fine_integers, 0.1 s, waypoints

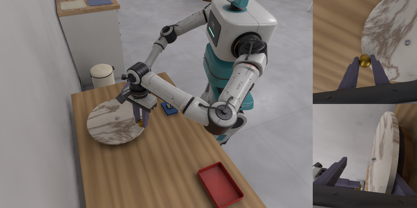R 575 214 88, 34 94 0, 0 0 -100, 96. L 476 332 102, 1 0 -100, 80 -61 1, 31. Base. Camera 423 869 746, -1 -71 -71, -100 2 0
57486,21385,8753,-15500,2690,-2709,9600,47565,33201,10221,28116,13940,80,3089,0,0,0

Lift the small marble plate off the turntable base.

57530,21509,8827,-15603,2723,-2753,8200,45745,34153,9955,29646,10284,100,136,-2,-1,0
